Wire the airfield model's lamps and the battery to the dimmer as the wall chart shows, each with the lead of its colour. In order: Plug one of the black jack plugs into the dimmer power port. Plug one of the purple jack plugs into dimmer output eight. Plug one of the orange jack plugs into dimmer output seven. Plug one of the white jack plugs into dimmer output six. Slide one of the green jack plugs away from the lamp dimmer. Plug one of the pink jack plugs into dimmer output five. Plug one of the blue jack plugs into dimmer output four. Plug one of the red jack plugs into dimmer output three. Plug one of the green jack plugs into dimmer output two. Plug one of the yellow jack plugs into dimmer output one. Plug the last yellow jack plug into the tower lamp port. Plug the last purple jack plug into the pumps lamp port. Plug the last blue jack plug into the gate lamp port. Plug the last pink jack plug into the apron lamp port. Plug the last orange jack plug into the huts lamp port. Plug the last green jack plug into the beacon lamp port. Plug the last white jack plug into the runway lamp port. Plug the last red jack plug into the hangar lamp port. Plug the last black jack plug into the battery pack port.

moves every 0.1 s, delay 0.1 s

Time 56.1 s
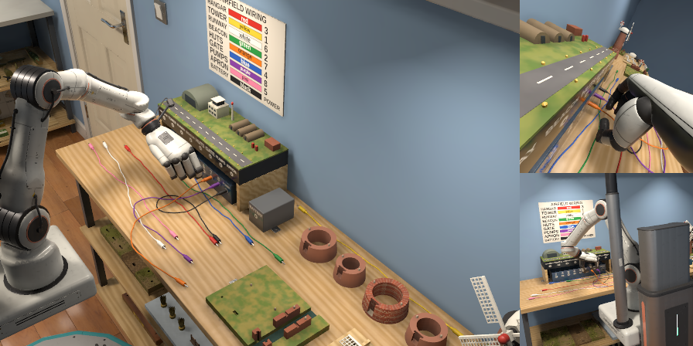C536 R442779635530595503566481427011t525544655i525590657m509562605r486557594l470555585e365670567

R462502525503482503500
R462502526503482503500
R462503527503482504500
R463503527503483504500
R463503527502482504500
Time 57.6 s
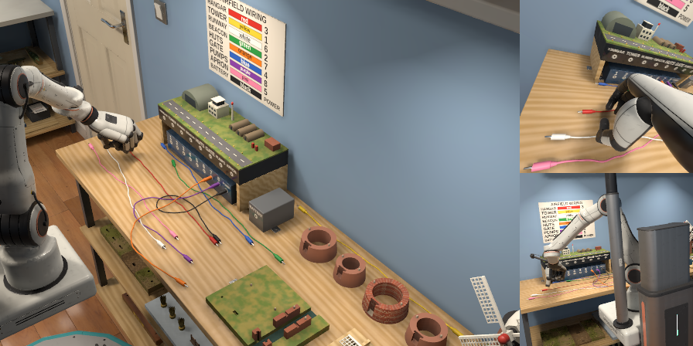C536 R377783683495596526599500516011t525544655i525590657m509562605r486557594l470555585e349666561

R467504528501483504500
R472508523500485504500
R481511516500488503500
R492514508501493502500
R499512502501497502500
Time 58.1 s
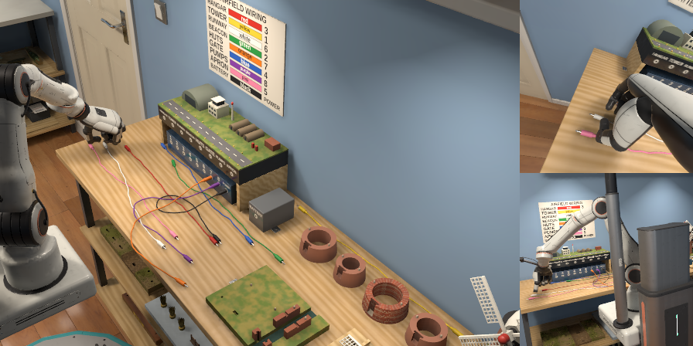C536 R360785696484596523591506542011t525544655i525590657m509562605r486557594l470555585e348668567

R502507499
hold
hold
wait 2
R502500500
R503499500
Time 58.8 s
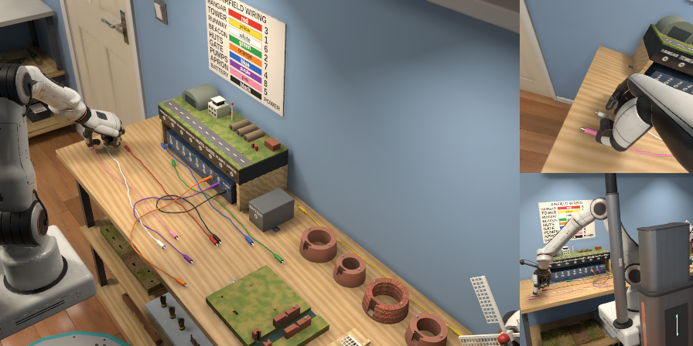C536 R358789698481596523589507546011t525544655i525590657m509562605r486557594l470555585e348669569

hold
hold
hold
R503503499500499500500t500503500i500497500
R504506500t500505500i501495500
R503509499500499500500i501495500
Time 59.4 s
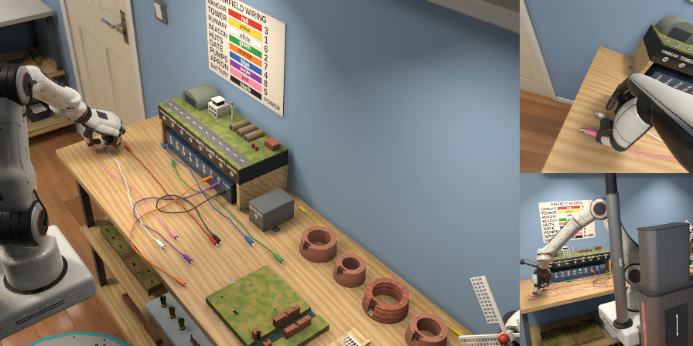C536 R358789698481596522588507546010t525544655i525589657m509562605r486557594l470555585e348669569

R502510499t500503500i501495500
R502509498t500502500i500495500
R502505499501500500500t500503500i500495500
Rt500503500i500495500
Rt500504499i501495500
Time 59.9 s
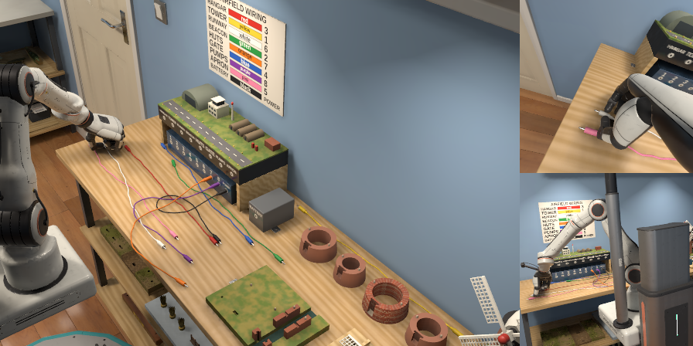C536 R359793698480595522588507547000t525550655i526581657m509562605r486557594l470555585e349670572

Rt500501499i500498499
Rt501506496i501494496m500500497r500501497l500501497
Rt500503498i500498498m500499495r500500496
Rt500504499i500497499r500500496l500501497
Rm500500497r500501497l500500498
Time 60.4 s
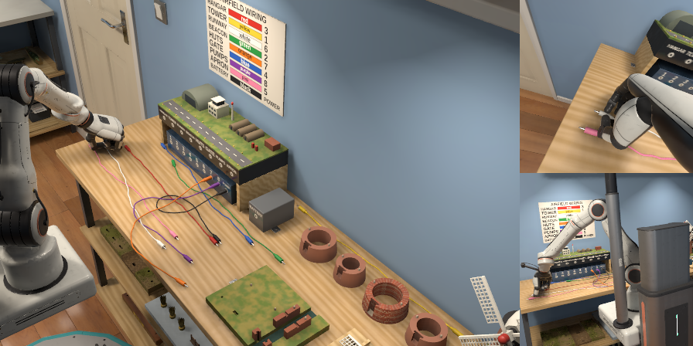C536 R359794698480595523588507547000t525552654i526578656m509562604r486557592l470556583e348670572

R502495499
R502489499
R502479499i501496498m500500499r500500499l501500499
R502472498500501500500m500500498r499500498l501501498
R501464498500504500500
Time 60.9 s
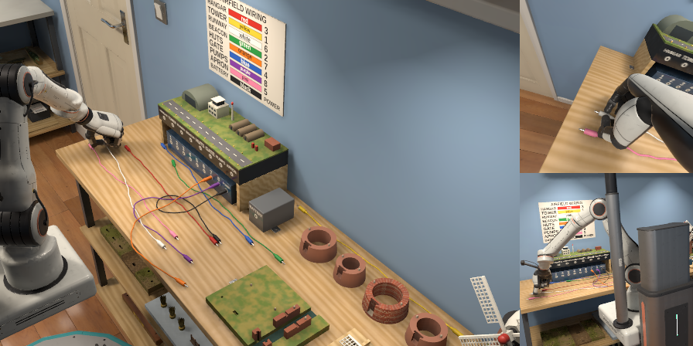C536 R359789698481595523588507547000t524552655i526579656m509562599r486558588l470556580e348669569

R502459497501508499500t501504498m500500497r500501498l500501498
R507454493501512498500t501505498i501495498m500500497r500501497l500501498
R514454487501516497500m500501497r500501497l500501498
R524465478501517497500t501506497i501494497m500501498
R533480471502518497500t501507497i501493497m500500498r500501498l501500499
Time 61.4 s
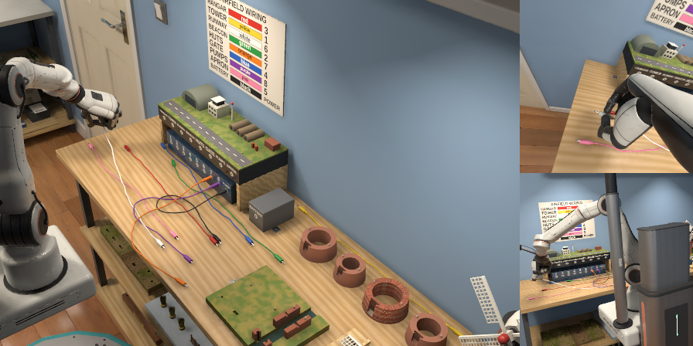C536 R362766696488595528595503530000t525552655i527578657m510562595r486559584l469558577e347665559

R539495466501518496500i501493496l501500499
R541505465500518496500t501508497i501492496m500500498r500501498l501500498
R541511466500518496500t501509496m500501498
R541513466501518496500i502491495m500501498r499501498l500501498
R541514466500519495500
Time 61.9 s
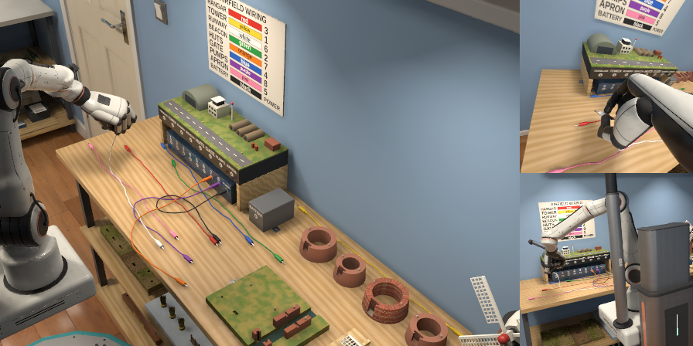C536 R381763679503595532600497498000t525553655i526578657m510563592r486560582l470558574e348663550

R541513466499519495500m500500498r500501498
R540514467499519495500
R541514466499519495500
R541514467499518495500
R541514467499518496500
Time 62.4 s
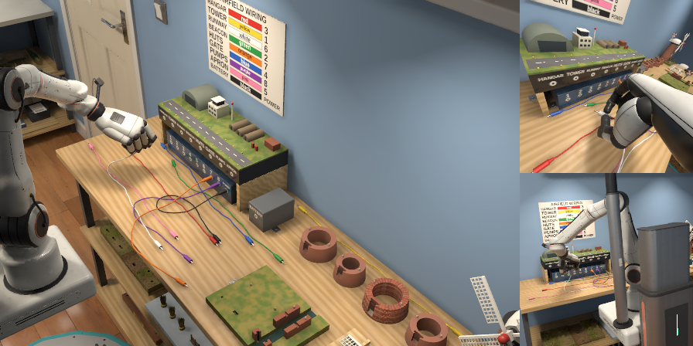C536 R402770661521593529593491464000t525553655i527578657m510563590r486561580l469559573e350663552

R540514467498519496500
R541514467498519495500
R541514467498518495500
R541515468497518496500
R537515474497516496500
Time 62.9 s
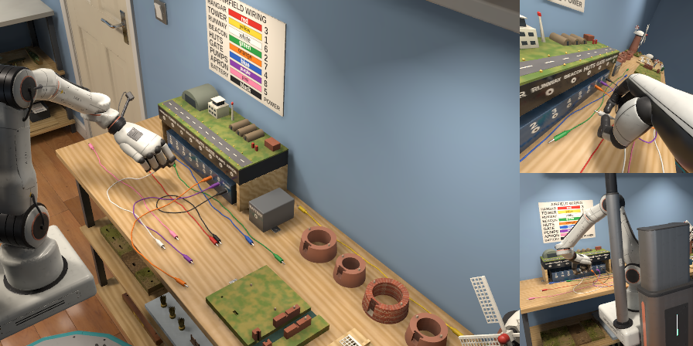C536 R424776642535592518575484436000t525553655i527578657m510563590r486561580l469559573e355665559

R532515481498514496500
R524514491498510497500
R517513499499505498500
R509508501499502499500
hold
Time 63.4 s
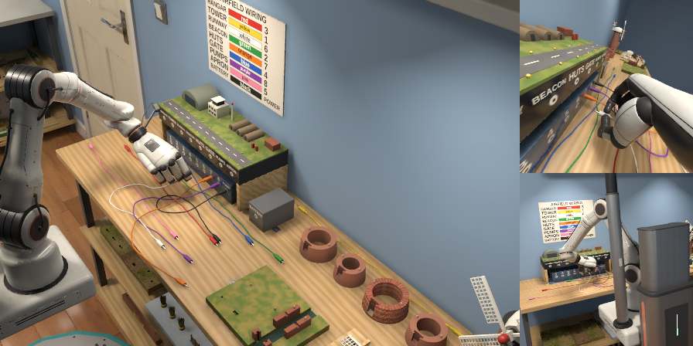C536 R438783635541591507559480422000t525553655i527578657m510563590r486561580l469559573e363670569

Rt501508497i501492496m500501499l500500499
Rt500505498i500495497r499501499
Rt500504498r499500499
Rm500500501l501500500
Rt501504498r500500501l501500501
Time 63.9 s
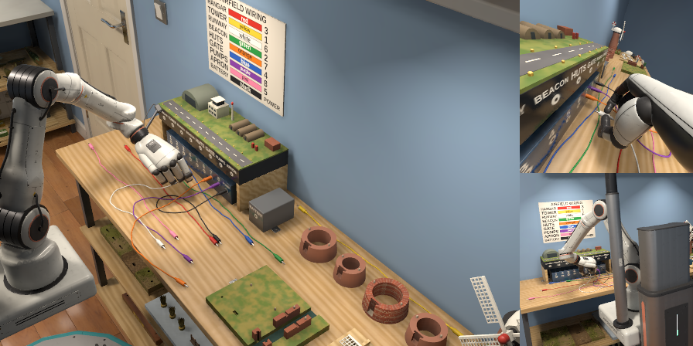C536 R439784635541591506558479421000t525553655i526578657m510564589r485561579l468559572e363671570

R501502498i501496498
hold
hold
R502500498
hold
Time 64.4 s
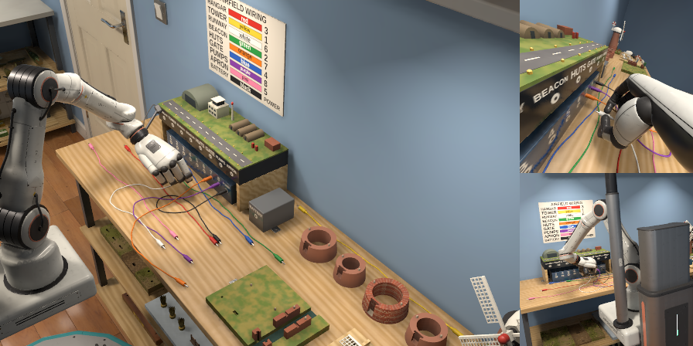C536 R439784635542591506558479422000t525552655i526578657m510564590r486561580l469559573e363671570

R505501500
R510501504499500501500
R515501508499499502500
R518501510499499502500
R517501509499499502500i501495497
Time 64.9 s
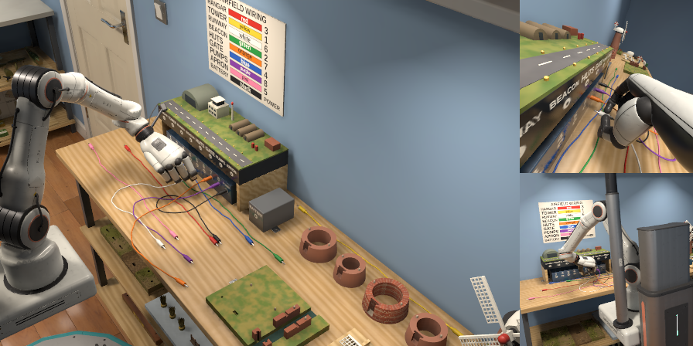C536 R442784637540591506559479422000t525552655i526578657m510564590r486561580l469559573e365672572

R512500506m500499501
R507500503t501505498m500499500r500500499
R505500502t500504499
R504501501
R504501500
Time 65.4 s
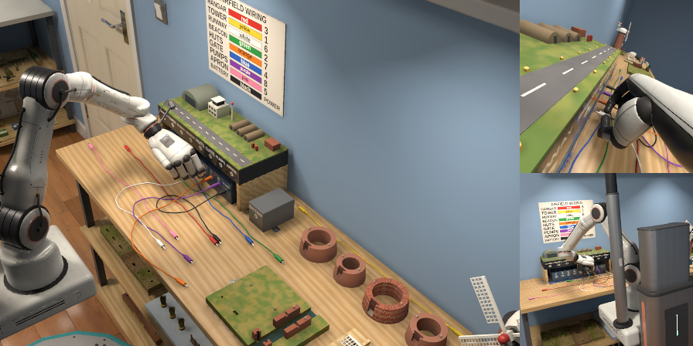C536 R448784641538592505560479423000t525552655i526578657m510563590r486561580l469559573e368675575

hold
hold
hold
R503501500t501507497i501493496m500500501r500500501
R504501501t502510496i502490495
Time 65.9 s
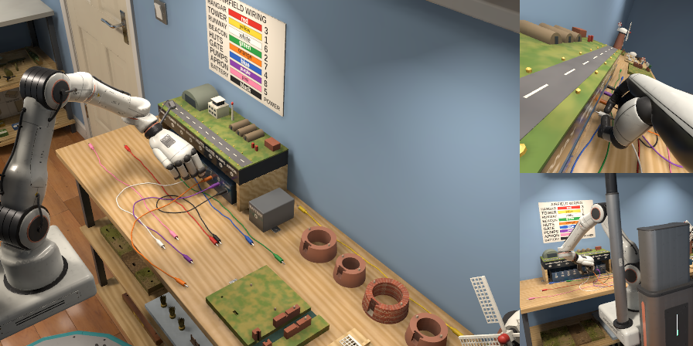C536 R448784641538592505560479423000t525552655i526578657m510563590r486561580l469559573e368675575

R504501501t502512494i502488493r500500499
R504500501t503514493i503487492m500501499
R504500501t503515493i503485491l500500499
R505501501t503517491i503483489
R505500502t503519490i502481487
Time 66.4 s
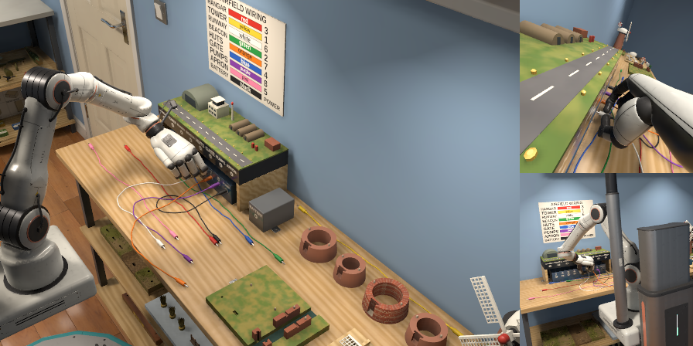C536 R449784642538592505560479422000t525553655i528578657m510564590r486561580l468559572e369676576

R506500503i502481488
R507500503
R508500503
R508500504
hold
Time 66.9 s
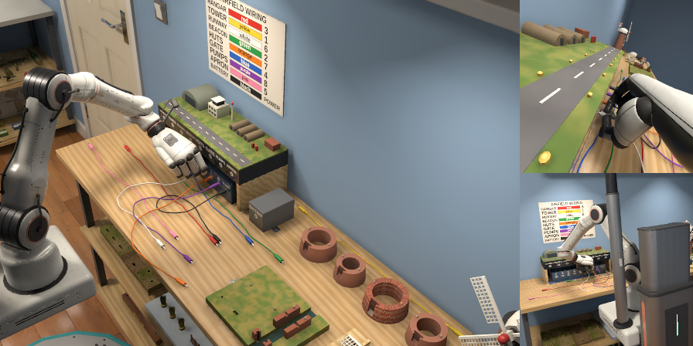C536 R450784643538592505560479422000t522554654i527578657m510564589r486561579l468559572e370676577

R506501502
hold
hold
R502501498t503509496i501490495
R499501496t500500499i500499500
R499501496t500499500i500501500
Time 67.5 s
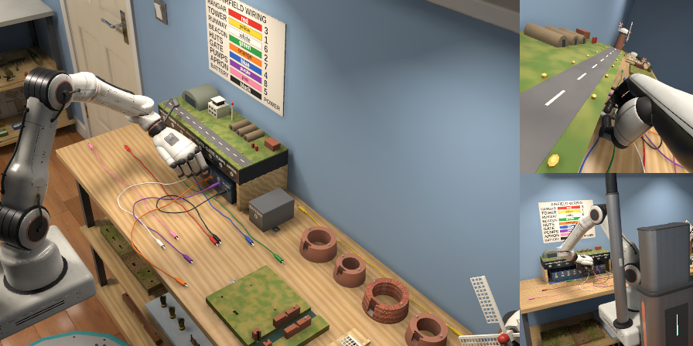C536 R451784643539592505560479422000t522554655i527578657m510564589r486561579l468559572e370676577

R499501496t499499500i500502500
Rt499498500i500503500
Rt499497500i500503500
Rt500491501i499509499m500498506r500500504l501498504
Rt502491500m499499508r500499506
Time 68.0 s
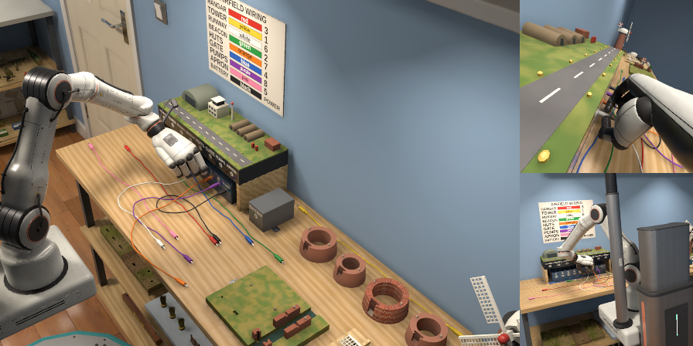C536 R450784643539592505560479423000t522551655i526581657m510564589r486561579l468559572e369676577

Rt502496500i499506500m499500508r500495507l501498508
Rm500500508r500497507
R498498497500499500500t500499500i499503500m500498506r500501505l500500504
R492492493500498500500t500498500i499503500m500499505r500501505l501500502
R484488495501495500500l501500502
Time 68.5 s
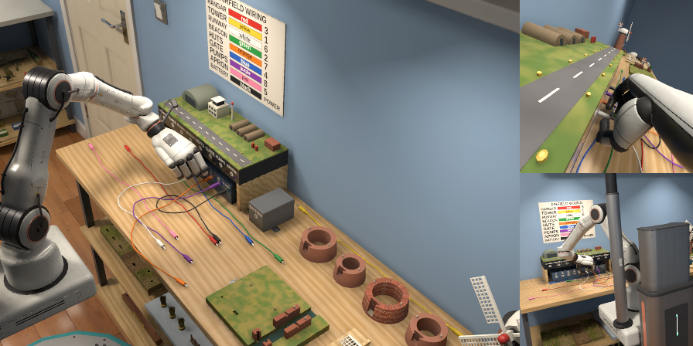C536 R449784642538592505560479423012t524543655i525590657m509562602r486558590l469556581e369676576

R476490506503490501500m500500502l501500502
R472496519503487501500t500499500m500500501r500499501l500499502
R474502529504485501500
R476506535504483502500
R478507537505483503500
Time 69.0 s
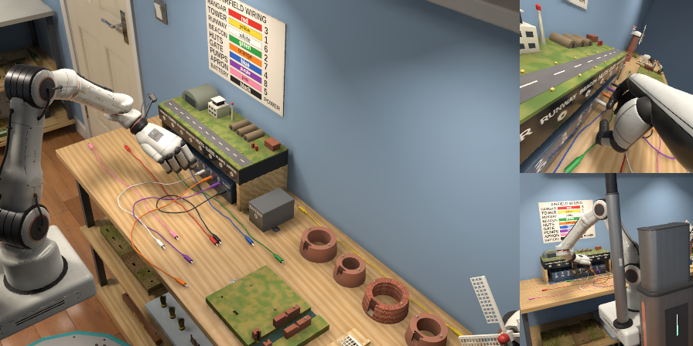C536 R438780648536592515572483433015t524541655i524593657m509561605r486557593l469556584e361670569

R479509534505484503500
R483512529504486503500
R488514521503489502500
R495516510503493502500
R500513502502496501500
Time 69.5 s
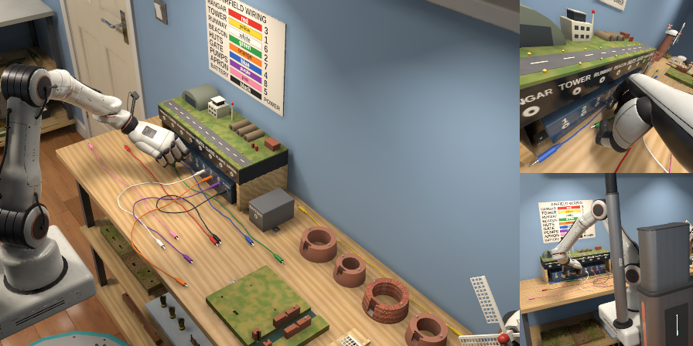C536 R425786669526592531589490456015t524541655i524593657m509561605r486557594l469555584e359671571

R502507499
hold
hold
hold
R504503497t501505500i501495500
R505506496499500501500
